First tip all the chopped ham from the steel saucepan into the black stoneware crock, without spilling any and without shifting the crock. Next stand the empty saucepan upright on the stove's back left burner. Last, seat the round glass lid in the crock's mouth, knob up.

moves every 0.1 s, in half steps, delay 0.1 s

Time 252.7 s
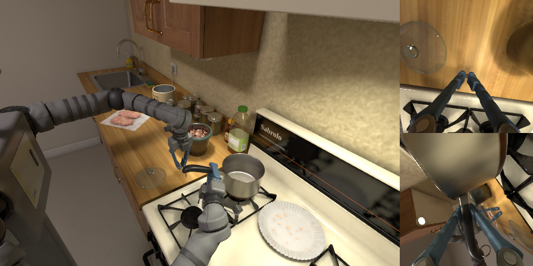C533 R514639403503506600470595495010e458653276 L480669434498600502584500555006e408602472

L507448514502508499500
L507426520503512497500
L509408527503518497500
L512398532503520497500
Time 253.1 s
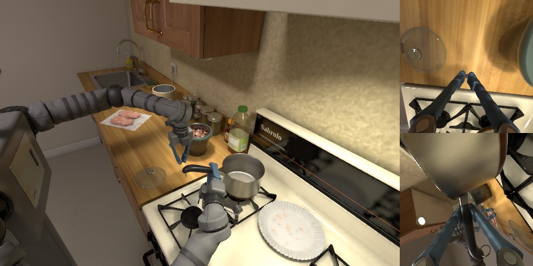C533 R514639403503506600470595495010e458653276 L481661436499600503586499551006e407599472

L514396535505522497500
L517400538505526495500
L519414544505530495500
L521434553506534493500
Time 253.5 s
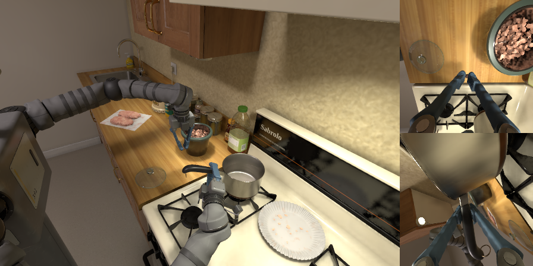C533 R514639403503506600470595495010e458653276 L484645442502600505592496539006e406590472

L524460560508538494500
L526478565508542492500
L527492569508544492500
L529498572508544492500
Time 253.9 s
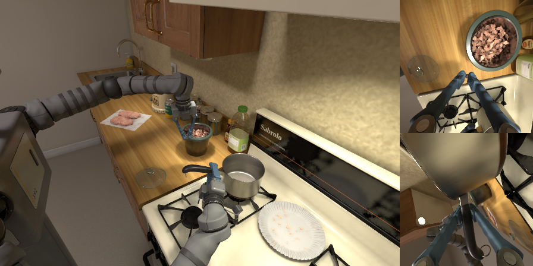C533 R514639403503506600470595495010e458653276 L488638451507599508598492519006e406589473

L529500572508544492500
L531500570509544490500
L528506565509544490500
L527510561508540492500
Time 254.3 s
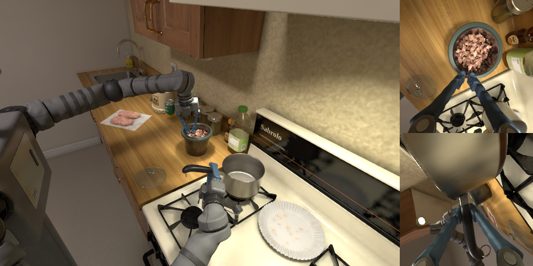C533 R514639403503506600470595495010e458653276 L493638464514599509599486492006e404594475

L523522554508536494500
L519530546506530493500
L516536539506526493500
L514536535505522495500
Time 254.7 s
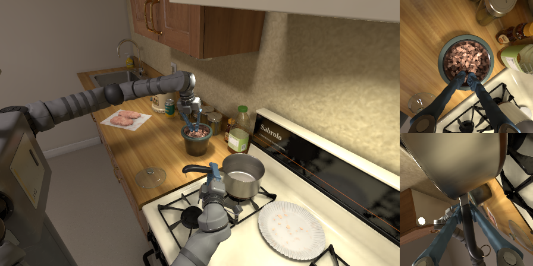C533 R514639403503506600470595495010e458653276 L496642471519598509596484475006e404598476

L512532526505516497500
L508524519503512497516
hold
L503506505
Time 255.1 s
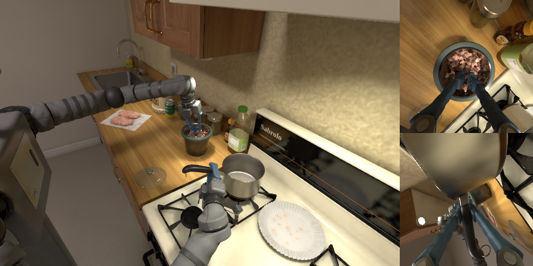C533 R514639403503506600470595495010e458653276 L498646475521597510593483466006e403602477

hold
hold
hold
hold
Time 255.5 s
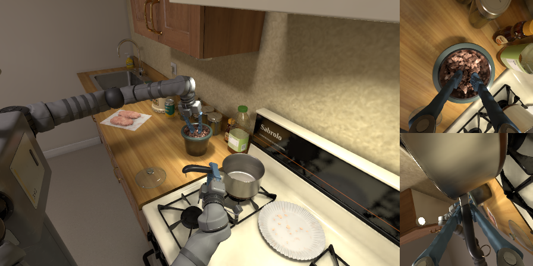C533 R514639403503506600470595495010e458653276 L498647475522597510592482465022e403603477

L498496499
L498488499
L500478500
L500470500
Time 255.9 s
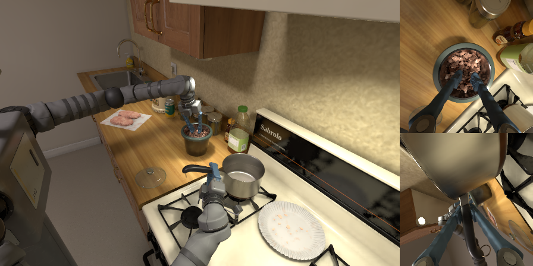C533 R514639403503506600470595495010e458653276 L498646475522597510592482465022e403603477

L500470500
L500474500
L500484500
hold
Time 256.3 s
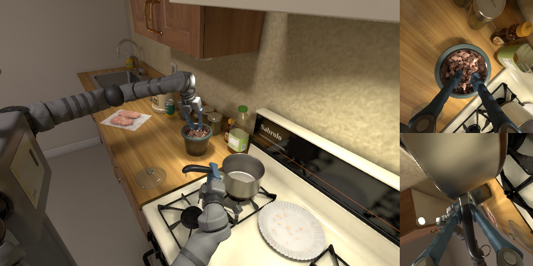C533 R514639403503506600470595495010e458653276 L498642475522597510592482465022e403600477

hold
hold
hold
R500502500
R500508500
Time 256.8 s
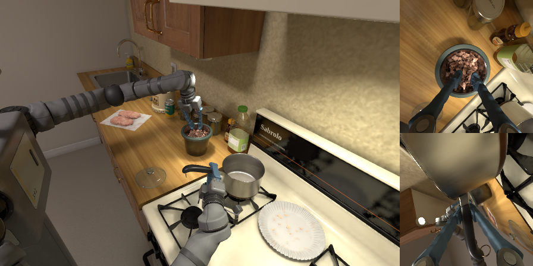C533 R514639403503506600470595495010e458653276 L498641475522597510592482465022e403600477

R500516500
R500522500
R498524499
R498524499
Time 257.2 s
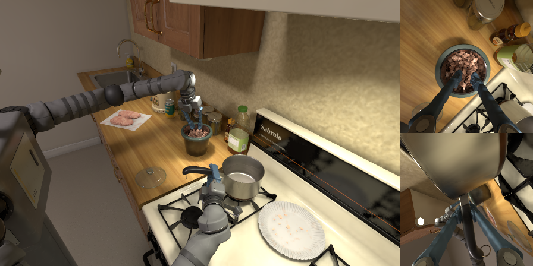C533 R514642403503506600470595495010e457654277 L498641475522597510592482465022e403600477

R498518499
R500510500
R500504500
hold
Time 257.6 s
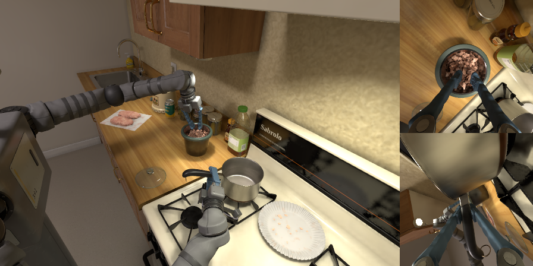C533 R514644403503506600471596495010e456655277 L498641475522597510592482465022e403600477

hold
R500498500
L500500500
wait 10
R500498500501500498539 L490496491502506501533
R501500498500500500500 L480492482504512499500
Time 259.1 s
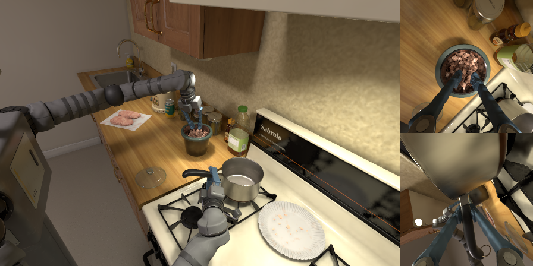C533 R514644403503506600471595495010e457655277 L498641475522597510592483465022e403600477

R501502490 L462488465507522498500
R499506479499500502500 L445484450509530496500
R498504460 L430484436511538497500
R496500443 L421488430511542497500
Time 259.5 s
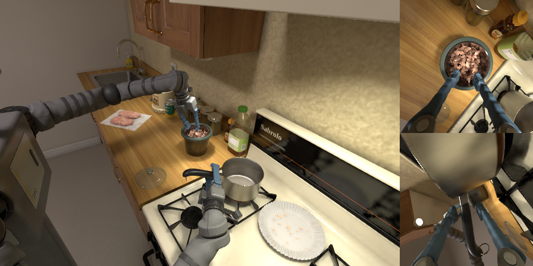C533 R514645400503506600470595495050e456655275 L491638468526596511586483451055e397601483

R496496429 L418494427511544497500
R496490420 L417500424511546497500
R489478416 L417504424514546495500
R486466413 L417506424514546495500
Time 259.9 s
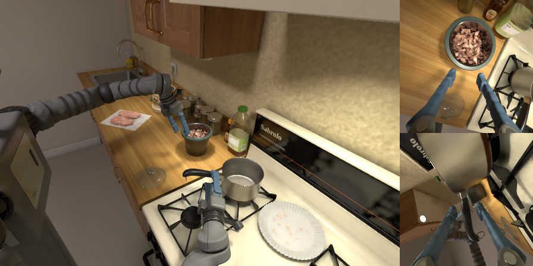C533 R513644390503507600470595495050e453654268 L479638458530595511573484433055e391602488

R479454414 L417514424513546497500
R478450418 L417524424513548497500
R480454433 L417536424513548497500
R484464450 L417546422511546497500
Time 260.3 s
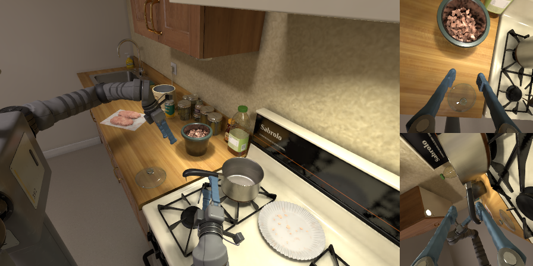C533 R510637377503507600470595495050e449650257 L466640447536593511554489416055e384604492

R489478470 L419552423511546497500
L418556425513546497500
L420556427513544497500
L423554430511542497500e487546501
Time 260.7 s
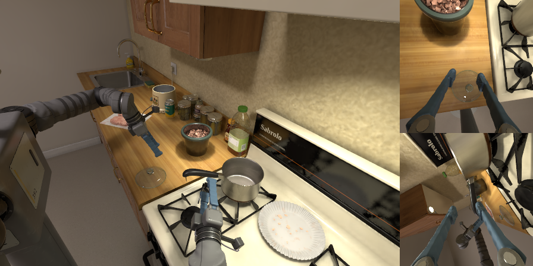C533 R508633372503507600470595495050e447647251 L454648435541591508531494405055e379609495

L437548442509534496500
L453538457507526498500
L472528472504516499500
L488518484
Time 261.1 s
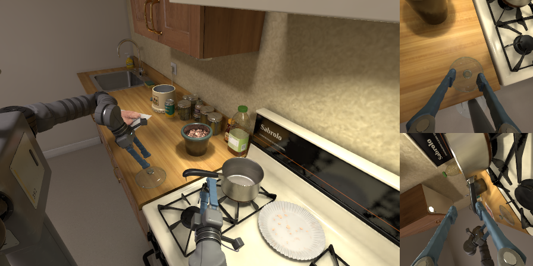C533 R508633372503507600470595495050e447647251 L444656425544590505512499401055e378617494

hold
hold
L498502499
hold
hold
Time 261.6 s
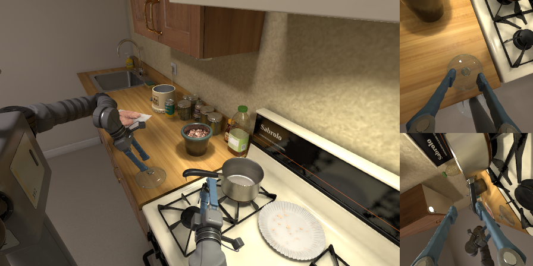C533 R508633372503507600470595495050e447647251 L443657425544590504511500401055e378618494

L500500500
hold
L504506499
L506516500
L511528499501500498500
L515538500
L518542501499500496500
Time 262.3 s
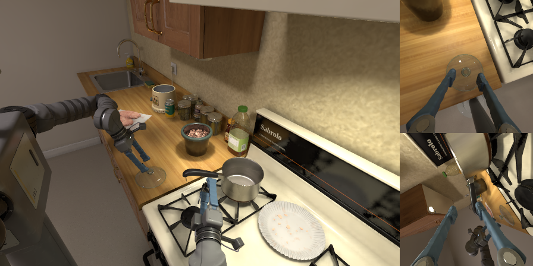C533 R508633372503507600470595495050e447647251 L444659425544590504511500401055e378619494

L520542501
L518540501
L516534500
L514528502
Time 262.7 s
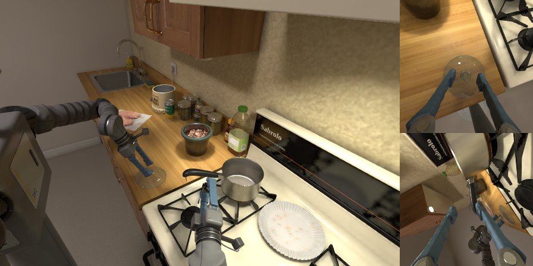C533 R508633372503507600470595495050e447647251 L447666424545589504511499401055e377626492

L510520501
L506512502
hold
hold
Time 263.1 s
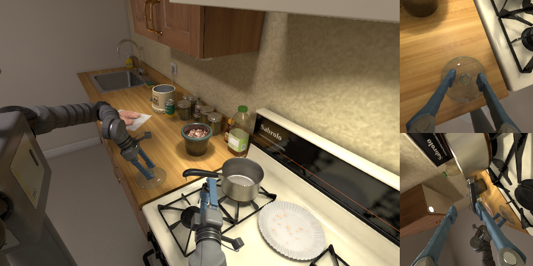C533 R508633372503507600470595495050e447647251 L449669425545589504511499401055e377628492

L500500500500500500460
L500500500500500500460
L500500500500500500460
L500500500500500500460
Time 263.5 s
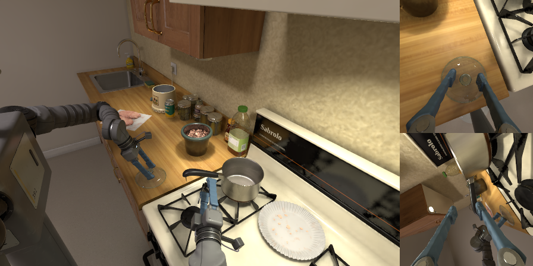C533 R508633372503507600470595495050e447647251 L449669425545589504511499401046e377629492

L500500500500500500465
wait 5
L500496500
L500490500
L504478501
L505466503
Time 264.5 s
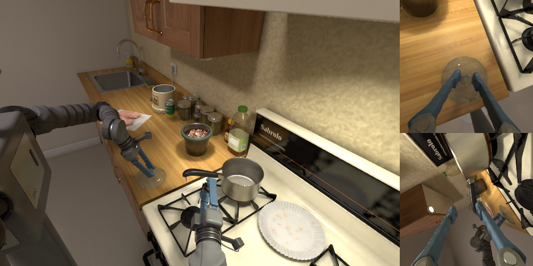C533 R508633372503507600470595495050e447647251 L449669425545589504511499401030e377628492

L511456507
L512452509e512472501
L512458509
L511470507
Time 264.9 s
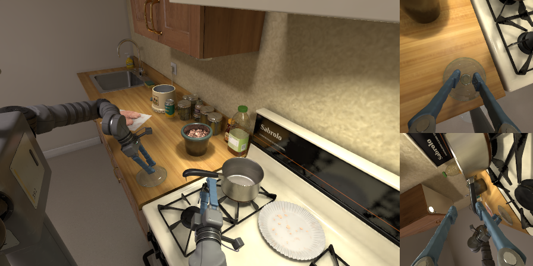C533 R508633372503507600470595495050e447647251 L450662426546589504511499401032e378623493

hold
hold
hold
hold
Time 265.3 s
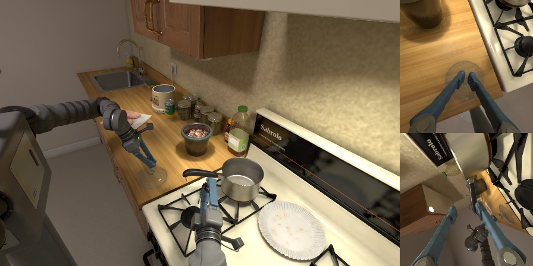C533 R508633372503507600470595495050e447647251 L451660426545589504511499401000e379622493

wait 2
L498500499500500500540
L496502499500500500540
L490504497500500500540
L486506496502500501540
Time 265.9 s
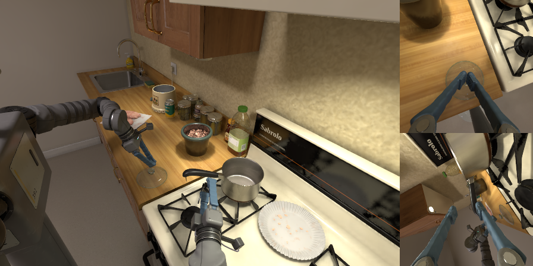C533 R508633372503507600470595495050e447647251 L451660426545589504511499401008e379622493

L486510496502500501535
L486516496
L490524497
L494532498
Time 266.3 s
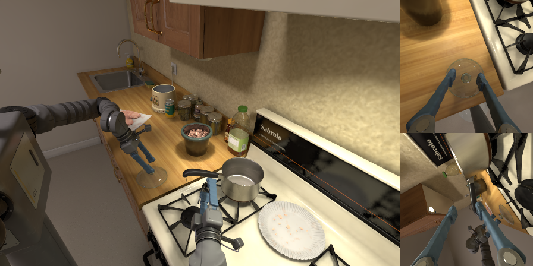C533 R508633372503507600470595495050e447647251 L449662426545589505510500401055e378623493

L500536500
L504536501
L508530500
L510526501
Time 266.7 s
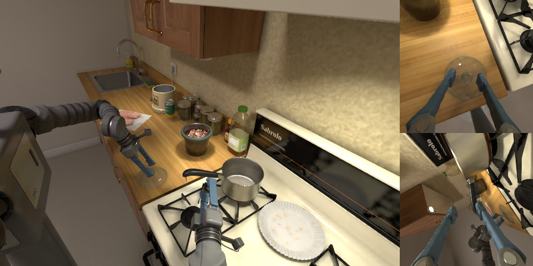C533 R508633372503507600470595495050e447647251 L449667426545589505511500401055e377627492

L510520501
L508514500
L504510501
hold
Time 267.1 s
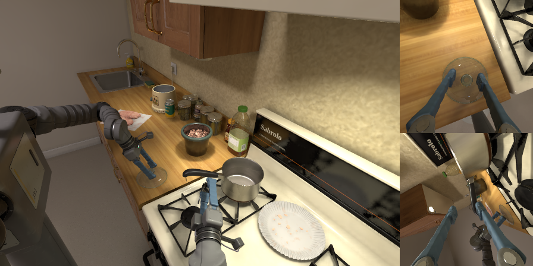C533 R508633372503507600470595495050e447647251 L450670426545589505511500401055e377629492

L500502500
L500500500500500500460
L500500500500500500460
L500500500500500500460
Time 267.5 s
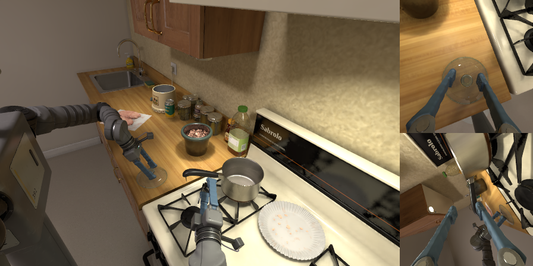C533 R508633372503507600470595495050e447647251 L450670426545589505510500401055e377629492

L500500500500500500460
L500498500500500500473
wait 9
L500494500
L500488500
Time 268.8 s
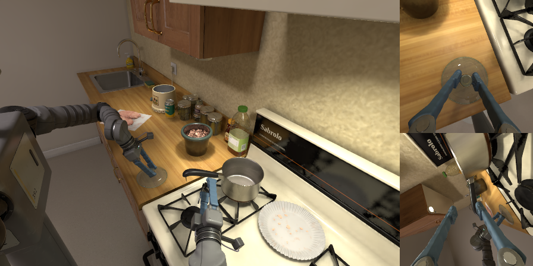C533 R508633372503507600470595495050e447647251 L450670426545589505510500401026e377629492

L502480501
L501472502
L505464503
L507458506
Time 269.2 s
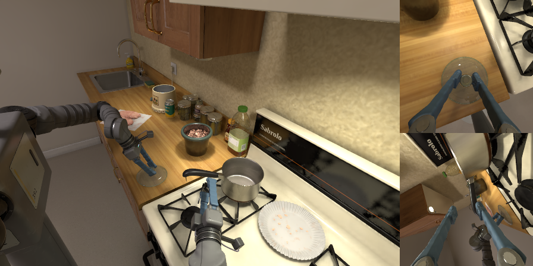C533 R508633372503507600470595495050e447647251 L450668426545589505510500401026e377628492

L509462506
L507470506
hold
L501490502
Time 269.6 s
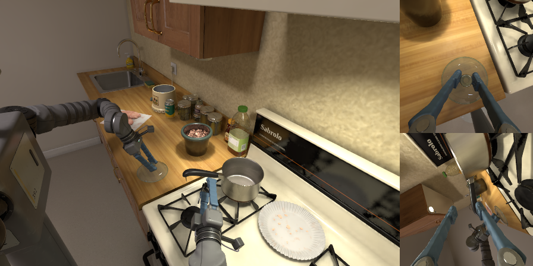C533 R508633372503507600470595495050e447647251 L452662427545589505510500401026e379623492

hold
hold
L500498500
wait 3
L500500500
hold
hold
L505488505
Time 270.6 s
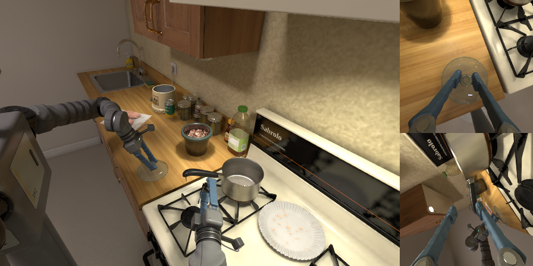C533 R508633372503507600470595495050e447647251 L452661427545589505510500401026e379623493

L512472511
L521446522500498500500e507470504
L531426531
L541410542500496500500
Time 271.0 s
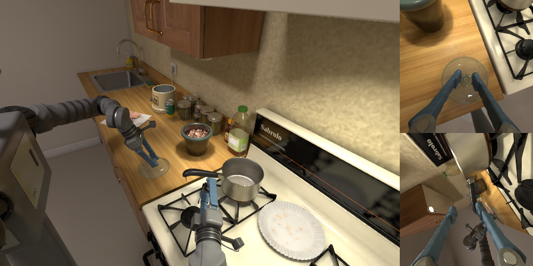C533 R508633372503507600470595495050e447647251 L454657429545589505511500401026e379621493

L551404551500496500500
L559406559500494500500
L563410566501494498500
L569420570501494498500
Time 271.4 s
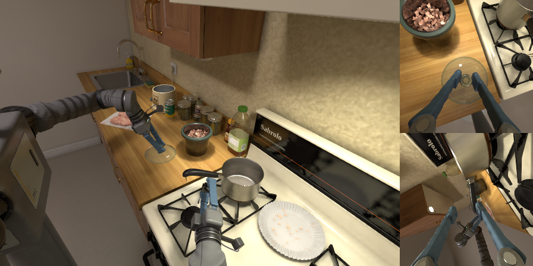C533 R508633372503507600470595495050e447647251 L462642437544589506513500401026e381612493

L572428573501492498500
L573446575501492498500
L576462580501492498500
L578476582501492498500
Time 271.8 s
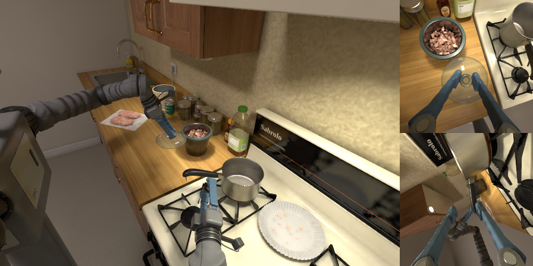C533 R508633372503507600470595495050e447647251 L475631450544589508517500402026e385606492

L580486583501492498500e530512479
L578494581502492499500
L576500580502492499500
L571506575
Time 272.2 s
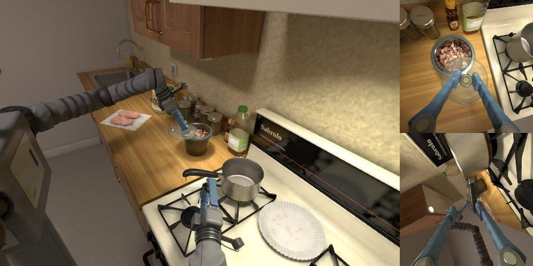C533 R508633372503507600470595495050e447647251 L487630463544589510522500402026e390607488

L565512567501494498500
L557516558501494498500
L549520550
L538520537501496498500
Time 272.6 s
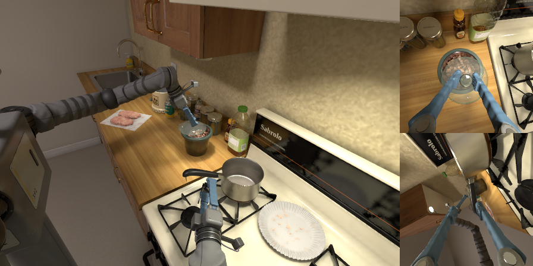C533 R509633372503507600470595495050e447647251 L496631472544589510524500403026e394608485

L526520527
L515516514
L506512508
hold
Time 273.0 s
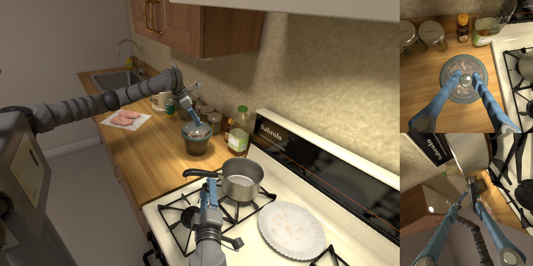C533 R508633372503507600470595495050e447647251 L500635476544589511525500403026e396610483

hold
hold
hold
L500502500
L500504500
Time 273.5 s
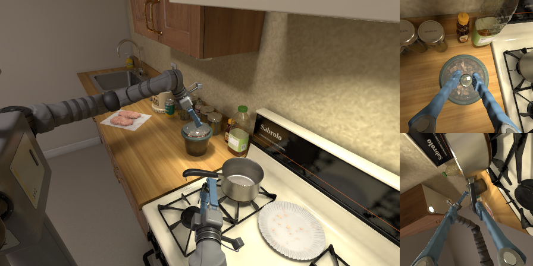C533 R508633372503507600470595495050e447647251 L500635476544589511525500403026e396610483

L502508501
L502510501
L502510501
L500510500
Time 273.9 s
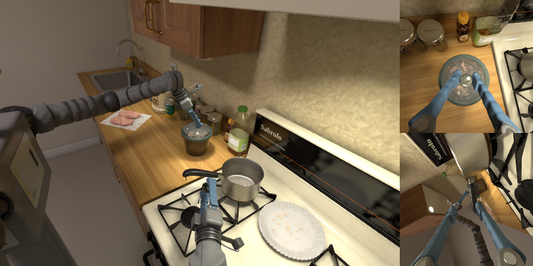C533 R508633372503507600470595495050e447647251 L500637477544589511525500403026e396611483

hold
L500506500
hold
hold
